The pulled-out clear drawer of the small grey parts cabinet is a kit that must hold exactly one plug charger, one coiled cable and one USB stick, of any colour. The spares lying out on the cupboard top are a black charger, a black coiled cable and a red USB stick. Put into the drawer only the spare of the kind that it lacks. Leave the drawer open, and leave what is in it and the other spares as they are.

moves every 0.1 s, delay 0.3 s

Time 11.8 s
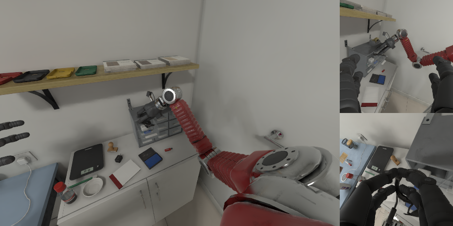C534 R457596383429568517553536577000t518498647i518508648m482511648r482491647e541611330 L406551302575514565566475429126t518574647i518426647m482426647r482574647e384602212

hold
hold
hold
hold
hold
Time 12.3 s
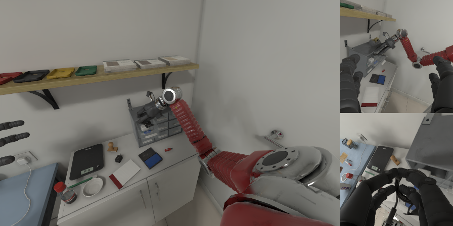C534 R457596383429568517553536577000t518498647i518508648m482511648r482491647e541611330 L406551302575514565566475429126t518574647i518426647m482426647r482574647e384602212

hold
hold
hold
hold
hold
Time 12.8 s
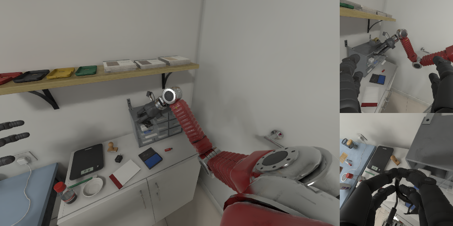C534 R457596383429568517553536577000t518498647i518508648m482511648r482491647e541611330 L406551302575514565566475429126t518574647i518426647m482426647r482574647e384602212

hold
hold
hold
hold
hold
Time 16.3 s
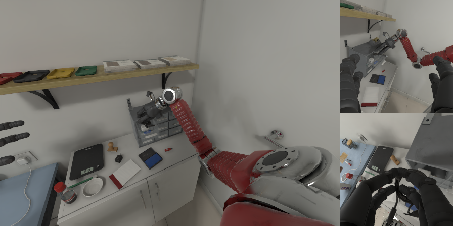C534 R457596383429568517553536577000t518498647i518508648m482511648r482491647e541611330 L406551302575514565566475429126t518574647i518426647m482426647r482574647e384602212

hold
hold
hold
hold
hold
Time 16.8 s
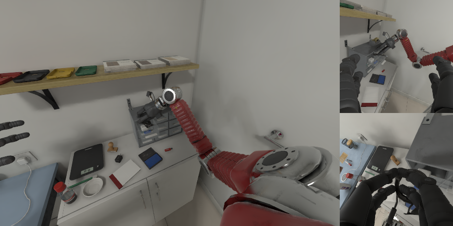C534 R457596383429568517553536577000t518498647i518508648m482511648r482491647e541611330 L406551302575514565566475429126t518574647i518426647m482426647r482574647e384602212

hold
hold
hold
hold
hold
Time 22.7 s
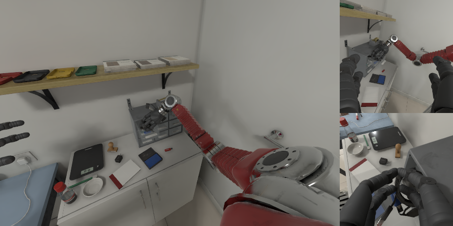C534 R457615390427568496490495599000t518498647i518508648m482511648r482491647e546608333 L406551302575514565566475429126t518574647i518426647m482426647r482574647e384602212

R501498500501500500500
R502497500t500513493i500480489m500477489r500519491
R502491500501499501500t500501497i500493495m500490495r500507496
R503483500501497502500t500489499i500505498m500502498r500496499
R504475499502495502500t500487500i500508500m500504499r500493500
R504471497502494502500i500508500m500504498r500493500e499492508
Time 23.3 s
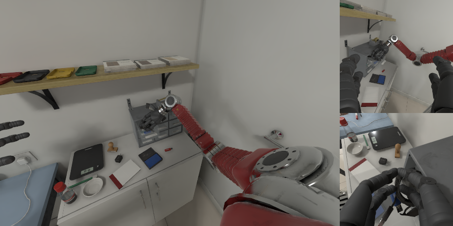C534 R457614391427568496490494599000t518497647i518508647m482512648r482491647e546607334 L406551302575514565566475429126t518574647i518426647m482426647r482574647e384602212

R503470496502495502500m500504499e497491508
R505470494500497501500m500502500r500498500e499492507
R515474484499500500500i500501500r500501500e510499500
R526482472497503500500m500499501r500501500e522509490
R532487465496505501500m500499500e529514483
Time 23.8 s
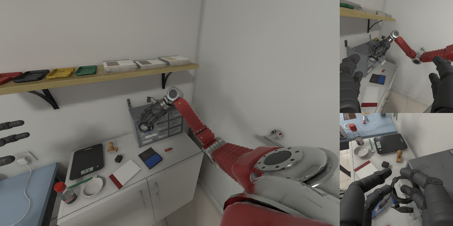C534 R459602390425566493482491598015t518484647i518515646m482516646r482483647e546603338 L406551302575514565566475429126t518574647i518426647m482426647r482574647e384602212

R535489463496505501500e531514479
R533491465496505501500e528513479
R529492468496504501500e524511480
R523494474497503500500e518508484
R516495482498502500500
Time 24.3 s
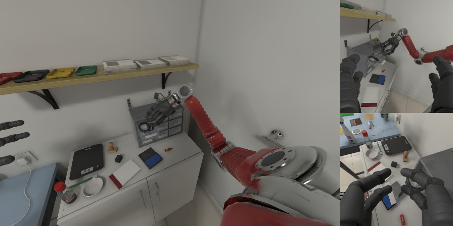C534 R473593375424565494489496599015t518484647i518516646m482516647r482484647e560609330 L406551302575514565566475429126t518574647i518426647m482426647r482574647e384602212

R508498491
hold
R500499500
hold
hold
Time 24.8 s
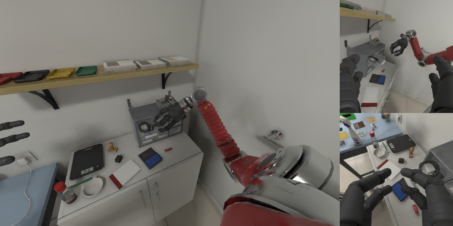C534 R481592365423564496494499600015t518484647i518516646m482516647r482484647e566611325 L406551302575514565566475429126t518574647i518426647m482426647r482574647e384602212

hold
hold
hold
hold
hold
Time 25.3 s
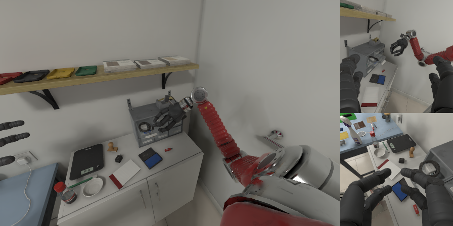C534 R481592365423564495494500600015t518484647i518516646m482516647r482484647e565611325 L406551302575514565566475429126t518574647i518426647m482426647r482574647e384602212

hold
hold
hold
hold
hold
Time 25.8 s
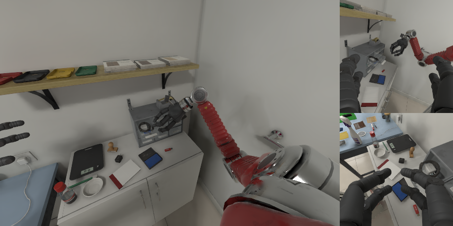C534 R481592365423564495494500600015t518484647i518516646m482516647r482484647e565611325 L406551302575514565566475429126t518574647i518426647m482426647r482574647e384602212

done
